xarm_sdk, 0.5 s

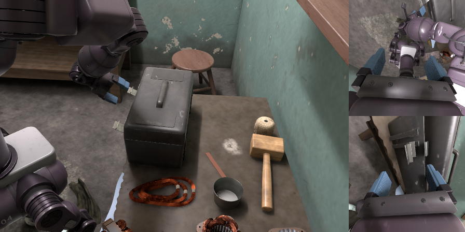R 562 4 117, 64 -52 -56, 37 -44 82, 84. L 488 80 580, 0 0 -100, 0 -100 0, 94. Camera -26 -896 857, 55 55 -63, 73 -69 4
right.set_servo_cartesian([562.2, 3.5, 116.8, 124.4, -4.9, 47.3])
right.set_gripper_position(761)
left.set_servo_cartesian([487.6, 79.5, 580.2, -180.0, 0.0, 0.0])
left.set_gripper_position(850)

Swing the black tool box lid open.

right.set_servo_cartesian([543.2, -39.8, 150.6, 122.8, -0.1, 40.3])
left.set_servo_cartesian([487.6, 79.9, 580.2, -180.0, 0.0, 0.0])
